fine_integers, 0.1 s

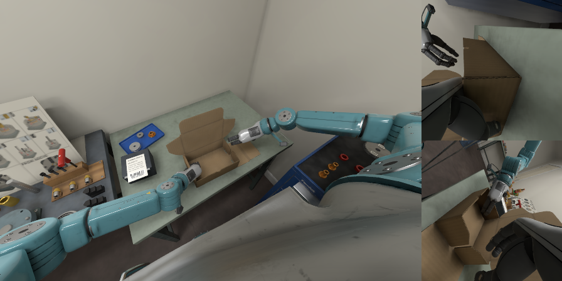R 422 -316 104, 51 8 -85, 4 99 12, 37, tips 15 20 124, 21 72 125, 4 72 125. L 424 -71 22, 67 5 -74, -13 99 -4, 4, tips 11 -38 122, 21 -56 123, 5 -58 123. Base. Head -26 52. Camera 116 -33 615, 55 -27 -79, -43 -90 0
42162,-31604,10436,1002,26011,1435,3741,1505,1965,12435,2100,7213,12538,381,7198,12543,42396,-7099,2234,-1718,24002,42,402,1121,-3816,12213,2051,-5615,12296,494,-5822,12316,0,0,0,-4492,9082

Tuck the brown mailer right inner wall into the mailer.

42512,-34752,10857,4157,27799,2545,4197,1495,1902,12431,2111,7460,12534,381,7502,12535,42718,-5477,1937,-2493,23894,-1089,0,1676,-5728,11435,2029,-4525,11899,494,-5350,12143,-7,2,0,-4490,9087
